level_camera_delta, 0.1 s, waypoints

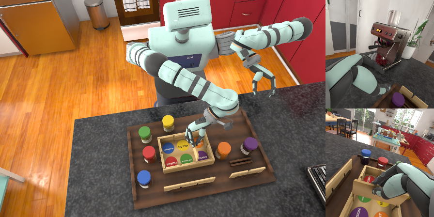R 83 735 326, -6 88 -48, -100 -3 8, 0, tips 11 32 104, 22 42 106, 3 47 106. L 331 612 458, -21 54 -81, -97 0 25, 27, tips 13 -20 104, 18 -59 105, 3 -59 105. Base. Camera 856, -4 83 56, 100 5 0

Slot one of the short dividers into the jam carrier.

R500505500500500499501t508518492i495489495m500492496 L500500500500500500499t500500500i500499500m500500500 B500500500
